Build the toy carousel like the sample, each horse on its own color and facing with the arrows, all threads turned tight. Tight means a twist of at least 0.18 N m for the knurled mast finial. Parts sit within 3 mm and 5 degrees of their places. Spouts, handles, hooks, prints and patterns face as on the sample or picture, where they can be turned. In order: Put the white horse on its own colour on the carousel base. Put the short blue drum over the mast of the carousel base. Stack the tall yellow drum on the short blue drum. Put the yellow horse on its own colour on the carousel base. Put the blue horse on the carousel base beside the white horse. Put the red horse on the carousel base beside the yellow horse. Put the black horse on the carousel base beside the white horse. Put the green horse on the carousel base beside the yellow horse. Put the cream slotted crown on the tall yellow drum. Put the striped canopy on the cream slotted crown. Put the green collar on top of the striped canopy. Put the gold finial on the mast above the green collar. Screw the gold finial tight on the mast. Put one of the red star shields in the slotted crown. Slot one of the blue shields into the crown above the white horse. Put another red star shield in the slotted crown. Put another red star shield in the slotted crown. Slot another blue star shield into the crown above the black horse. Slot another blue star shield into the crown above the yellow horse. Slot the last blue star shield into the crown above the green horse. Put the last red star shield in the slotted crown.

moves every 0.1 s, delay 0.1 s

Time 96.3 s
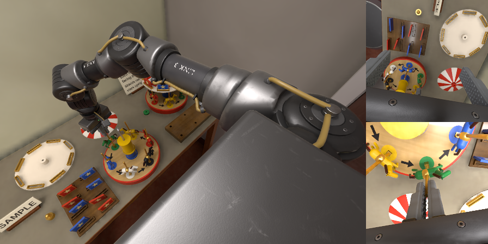C552 R415650351499600500460500409005e471553348 L367587297500600500431500572110e380504236

R500506499
R500506499
R500506499
R500504499
hold
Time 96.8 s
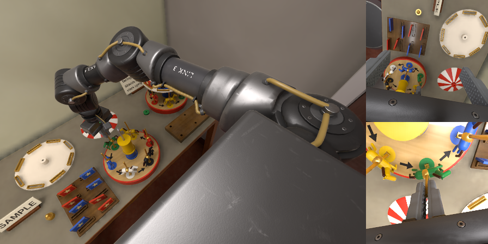C552 R415653351499600500460500409005e471555347 L367586297500600500431500572110e380504236

hold
R500501499499500500527
hold
hold
R500500500500500500500
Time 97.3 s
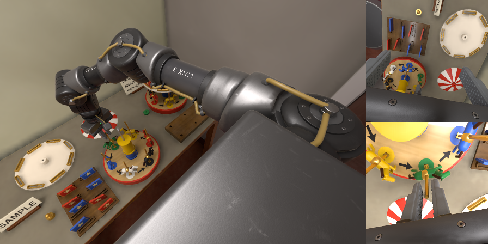C552 R415654351500600500460500409022e470556347 L367586297500600500431500572110e380504236

hold
hold
R500495500
R500487500
R501476501500501500500
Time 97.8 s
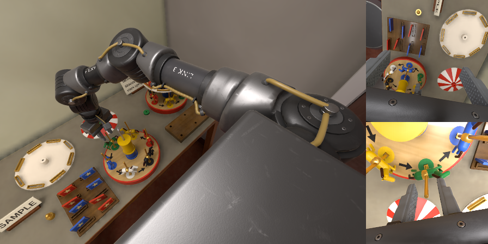C552 R415653351500600500460500409032e471556347 L367587297500600500431500572110e380504236

R504469503500503500500e507475508
R512468509500510500500
R526474520500524500500
R538483529500535500500
R543494534499538500500
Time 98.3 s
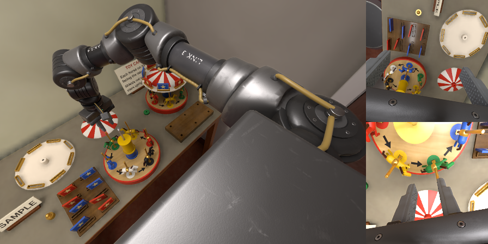C552 R420641355499600501447500415032e477546354 L367587297500600500431500572110e380504237

R537504529499532499500
R525513519499520499500
R512514508500509499500e508508506
R504509502500503500500e503503503
hold
